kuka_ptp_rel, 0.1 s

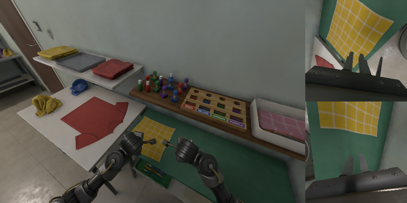R joints 7 9 -26 123 -30 -102 154, 453 -150 823, 49 -8 -87, 86 -12 50, 18. L joints 16 9 -43 115 1 -95 -55, 486 70 823, 50 -8 -86, -86 13 -50, 18. Torso joints 753. Base. Head 0 41. Camera 134 0 1456, 75 0 -66, 0 -100 0

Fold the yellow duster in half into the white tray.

R: PTP_REL {A1 0.76, A2 -0.29, A3 -0.72, A4 -0.98, A5 -0.10, A6 -0.25, A7 1.03}
R: GRIP(50.4)
L: PTP_REL {A1 -0.72, A2 -1.18, A3 2.53, A4 -0.68, A5 -0.10, A6 0.18, A7 -2.95}
L: GRIP(48.1)
